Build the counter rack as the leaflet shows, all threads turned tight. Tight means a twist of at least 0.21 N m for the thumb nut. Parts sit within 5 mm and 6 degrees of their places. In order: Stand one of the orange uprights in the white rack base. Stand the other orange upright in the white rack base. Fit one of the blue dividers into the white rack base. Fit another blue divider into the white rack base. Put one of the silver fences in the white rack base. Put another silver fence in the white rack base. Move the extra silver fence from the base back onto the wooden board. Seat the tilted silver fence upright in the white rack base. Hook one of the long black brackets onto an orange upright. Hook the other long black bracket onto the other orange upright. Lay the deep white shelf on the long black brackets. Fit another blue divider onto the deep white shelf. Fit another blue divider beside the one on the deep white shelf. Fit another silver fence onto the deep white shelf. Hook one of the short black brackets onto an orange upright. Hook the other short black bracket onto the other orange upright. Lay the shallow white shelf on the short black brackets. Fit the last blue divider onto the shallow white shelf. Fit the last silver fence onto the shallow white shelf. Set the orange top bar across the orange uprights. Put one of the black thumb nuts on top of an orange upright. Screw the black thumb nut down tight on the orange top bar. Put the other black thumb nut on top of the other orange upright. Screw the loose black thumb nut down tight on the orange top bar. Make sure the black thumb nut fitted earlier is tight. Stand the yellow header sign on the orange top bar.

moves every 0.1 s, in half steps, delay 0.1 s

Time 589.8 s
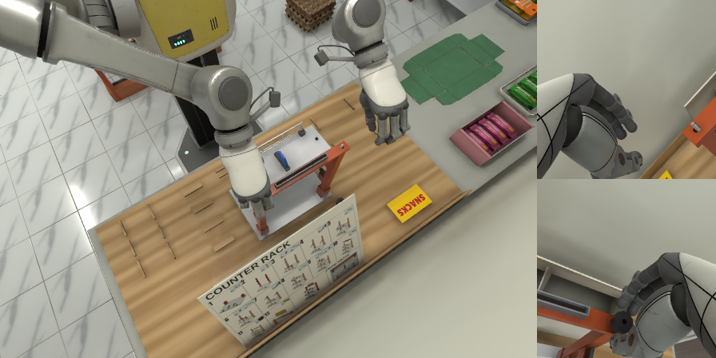C569 R489642294499600499529500404032t515527634i526575636m507575636r489546567e402549324 L555637327523595480469527591024t515470634i525430635m507430636r488429632e568566439

R494500497500400498500
R496498498500414498500r500499502
R498498500502424498500
R500498500502428498500e484532478
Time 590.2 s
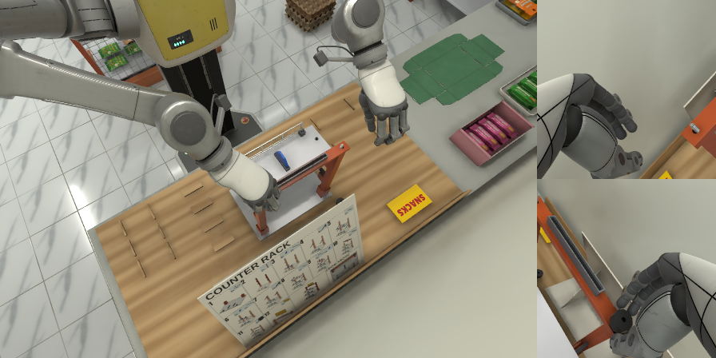C569 R488642294499600499589501454032t515527634i526575636m507575636r489543571e385556318 L554637327523595480469527591024t515470634i525430635m507430636r488429632e568566439

R500498500500430498500e475572455
R498500500500430500500e477604441
R496500498502422500500e491628437
R496500500502408500500
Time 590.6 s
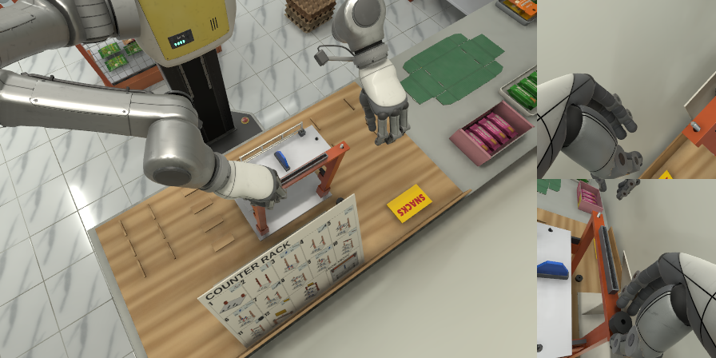C569 R489642294500600499600500504032t515527634i526575636m507575636r489543572e380568310 L555637327523595480469527591024t515470634i525430635m507430636r488429632e568566439

R496500502502398500500
R499498506500392500500
R499498506500390502500e607560484
R500500504502390502500
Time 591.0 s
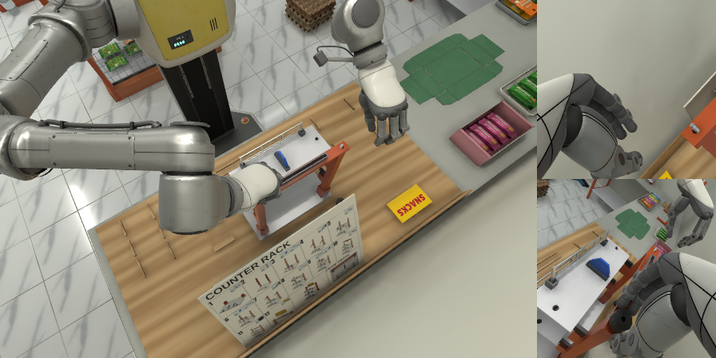C569 R488642293501600499571499570032t515527634i526575636m507575636r489543572e387588302 L554637327523595480469527591024t515470634i525430635m507430636r488429632e568566439

R500500504500390504500e632532509
R500502502500392504500e632514523
R500500504500402504500
R498498504498424504500e590502526
